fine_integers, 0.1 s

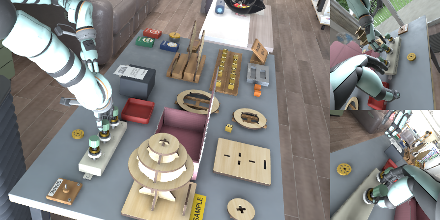R 502 -86 101, 1 1 -100, 26 97 1, 34, tips 13 16 105, 20 62 106, 6 62 105. L 432 102 148, 0 0 -100, -51 86 0, 52, tips 13 -7 105, 20 -72 105, 5 -72 105. Camera 604 -873 732, 7 81 -58, 99 -2 10
50188,-8600,10051,4065,31092,132,3402,1271,1569,10451,1982,6242,10555,560,6221,10536,43200,10154,14826,-8226,30303,-45,5175,1311,-747,10458,1973,-7165,10517,533,-7198,10545

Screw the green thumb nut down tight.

50200,-8612,10015,-3387,31203,71,3421,1259,1588,10446,2028,6246,10508,562,6239,10541,43229,10150,14827,-8222,30305,-47,5178,1313,-724,10456,1971,-7186,10517,530,-7219,10548
